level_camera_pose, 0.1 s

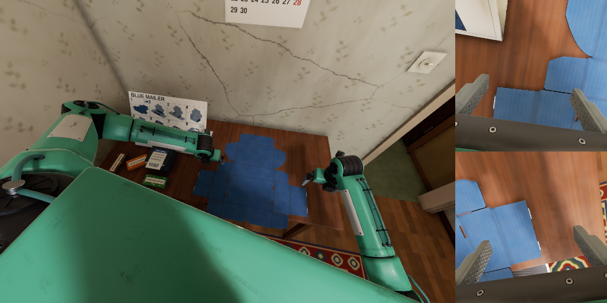R 391 700 310, 3 99 11, 96 1 -29, 110. L -80 750 471, 5 96 27, 98 0 -20, 110. Base. Head 22 55. Camera 830, 0 82 57, 100 -1 0
R598675328503599511596501471110 L480688368505596527598500480110 B500500500 E500500

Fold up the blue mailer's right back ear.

R589676336503598517597501475110 L480687368
